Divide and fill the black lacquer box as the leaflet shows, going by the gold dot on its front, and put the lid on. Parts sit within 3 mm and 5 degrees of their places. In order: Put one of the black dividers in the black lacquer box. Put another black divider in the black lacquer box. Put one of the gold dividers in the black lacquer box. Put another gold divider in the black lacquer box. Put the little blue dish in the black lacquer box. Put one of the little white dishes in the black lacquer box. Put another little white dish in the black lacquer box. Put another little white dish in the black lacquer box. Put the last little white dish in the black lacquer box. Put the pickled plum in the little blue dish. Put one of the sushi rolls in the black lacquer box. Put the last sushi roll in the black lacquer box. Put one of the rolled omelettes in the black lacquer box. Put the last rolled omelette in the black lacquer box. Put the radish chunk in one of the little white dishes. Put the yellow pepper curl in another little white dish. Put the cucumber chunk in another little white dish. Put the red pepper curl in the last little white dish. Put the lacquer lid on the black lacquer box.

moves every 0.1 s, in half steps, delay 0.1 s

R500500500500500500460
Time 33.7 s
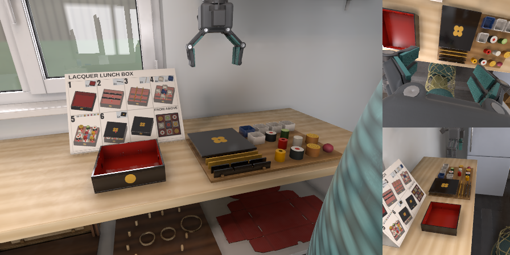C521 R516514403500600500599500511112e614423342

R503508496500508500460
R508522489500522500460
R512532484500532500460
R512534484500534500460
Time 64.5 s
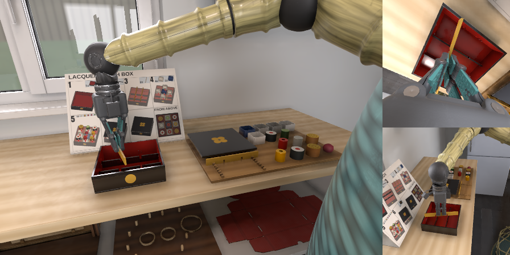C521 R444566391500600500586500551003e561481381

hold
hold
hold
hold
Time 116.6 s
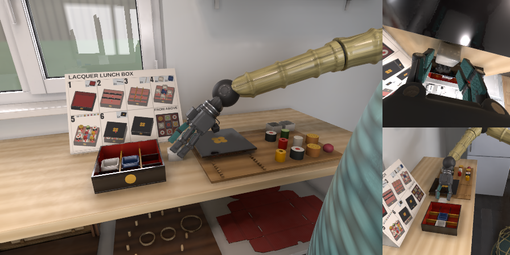C521 R487579410430571487518500402062e639501396

R500512500e496506502
Re500502500
hold
R500498500500500500481
hold
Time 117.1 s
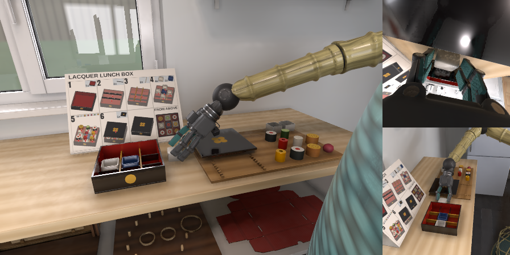C521 R487580410430571487518500402062e639501396

hold
hold
hold
hold
R499478498
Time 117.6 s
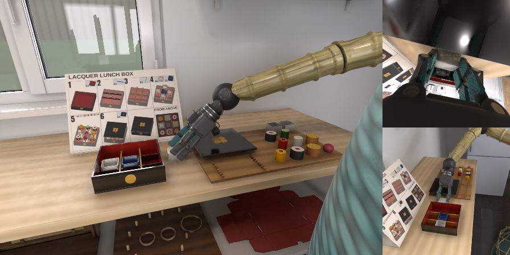C521 R487580410430571487518500402048e639501396

R499454498
R504442495e512470489
R510446493501500497500e514470488
R516462491503498485500e496448484
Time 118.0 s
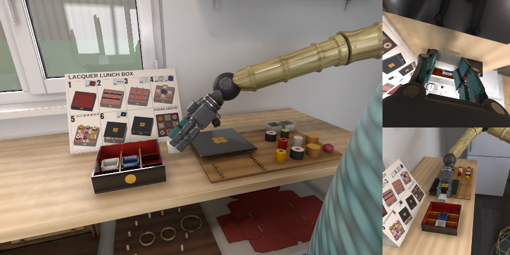C521 R488569409431571487518500402048e641495394

R521478489507496471500e470422478
R524488485508496464500e458412473
R529494482509498461500e455416472
R533496482510498463500
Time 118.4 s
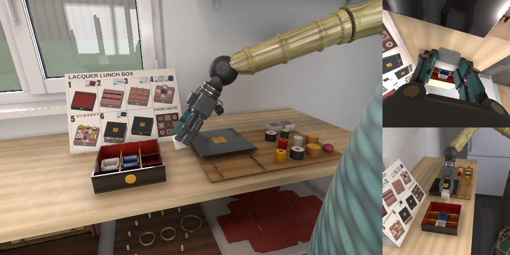C521 R494566406450586490520501402048e634478389

R534498479510496463500
R533498480509496461500
R533498480507496462500e445440470
R533498480507496462500e446450472
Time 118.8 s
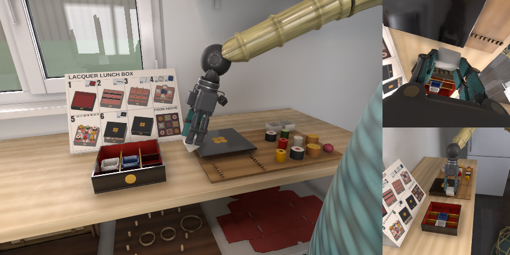C521 R501565402475597495523501403048e624463382

R534500479509496461500e443452469
R533502480510498463500
R531502481508498464500
R533502480508498464500
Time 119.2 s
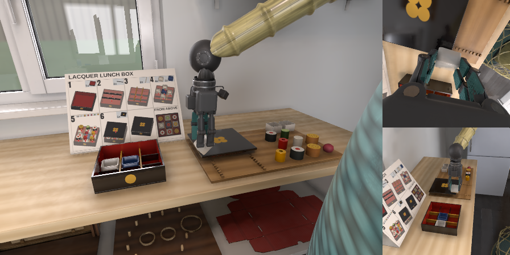C521 R508566397502600501525500403048e612453375

R534504479510500463500e434466470
R534506479510500463500e432472471
R533508480510500463500e428476468
R533508480509500461500e418472458
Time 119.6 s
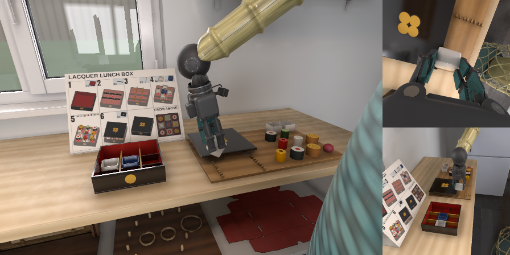C521 R516567393529596508525500403048e598446368

R534506479509500461500e402462439
R534506479510500463500e403468441
R532508478510498463500e413486456
R533512480510498463500e418502467
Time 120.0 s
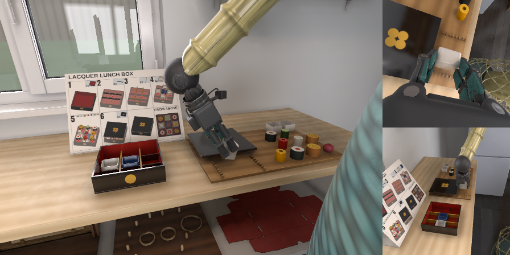C521 R523569388554583514525500403048e578440357

R530516484511500465500e422510474
R520524487507500476500e442518490
R511534492502500487500e473528517
R505534497e490526524
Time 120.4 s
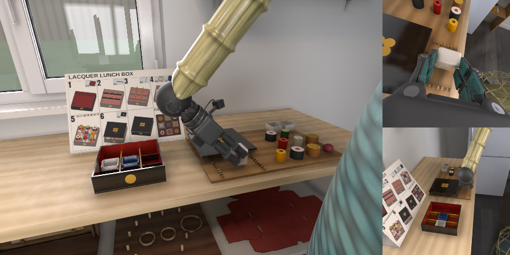C521 R528574385568571518525500403048e567444355

R503524501e492518515
R499512498e497508506
R499502498500500500511
R500500500
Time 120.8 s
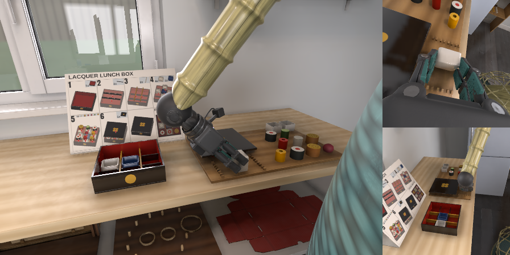C521 R528577385568571518525500403048e566446358

hold
hold
hold
hold
R503492501498500505500
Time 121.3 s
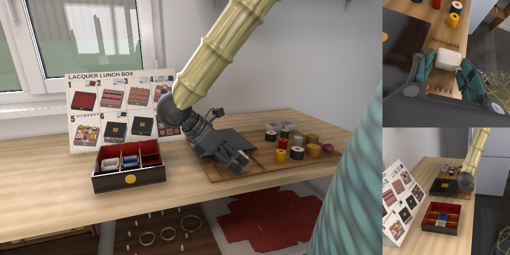C521 R528577386569571518525500403060e566446358

R504484500498500513500
R507484501494500523500
R507490501492500532500
R505494502491500534500e586478508
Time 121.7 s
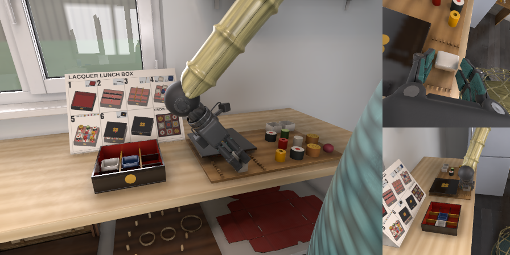C521 R530575386556581515525500403059e579441359

R507494501491500534500e577472495
R507492501489500535500e570470487
R505492502489500535500e573474488
R506496503491502534500
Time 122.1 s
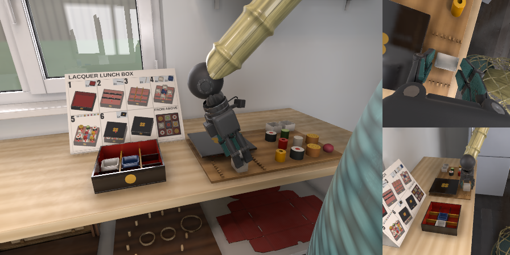C521 R531573386533594509526500403059e595436357

R505496502491502534500
R507496501489500535500
R507498501490500537500e613524528
R505498502492500536500
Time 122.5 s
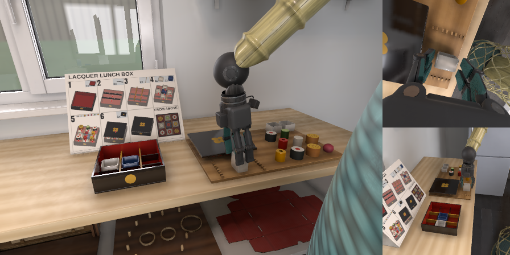C521 R532573386510599503525500403059e611437360

R505500502491500534500
R507500501489500535500e613550528
R508500502489500535500
R508502502489500535500
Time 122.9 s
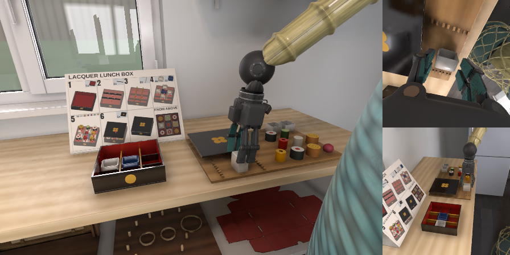C521 R534572387480598495525500403059e641447366

R507502501491500534500e607572522
R505502502491500534500
R508504502489500535500
R510504501489500535500
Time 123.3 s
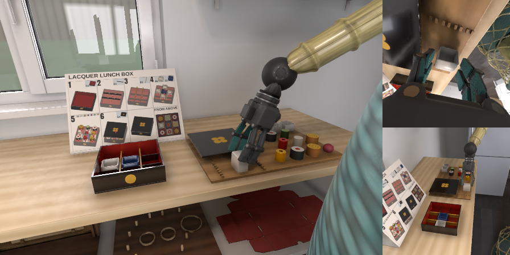C521 R535573387455589488525500403059e664464370

R507504501489500535500
R507504501489500535500e594614506
R508504502493500533500
R507504501495500521500
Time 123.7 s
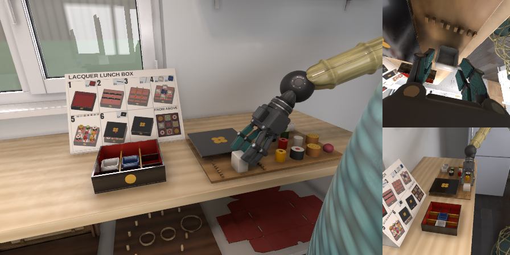C521 R538574388434573483525500403060e684486371

hold
hold
R497500499
hold
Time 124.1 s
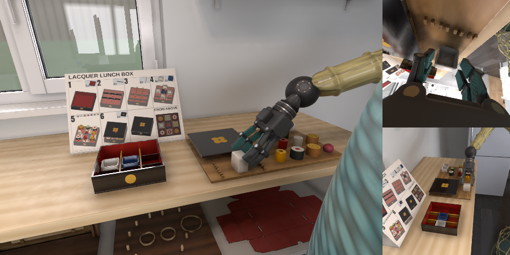C521 R538574388432571482525500403059e686489371

hold
hold
hold
hold
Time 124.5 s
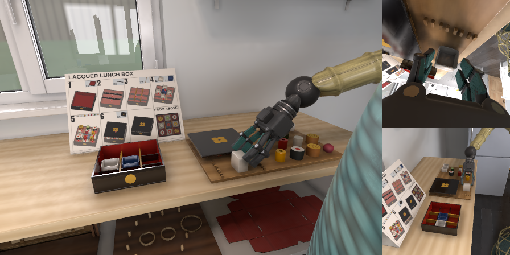C521 R538574388432571482525500403059e686490371

R500508500
R500514500
R500516500
R502514499e505518504
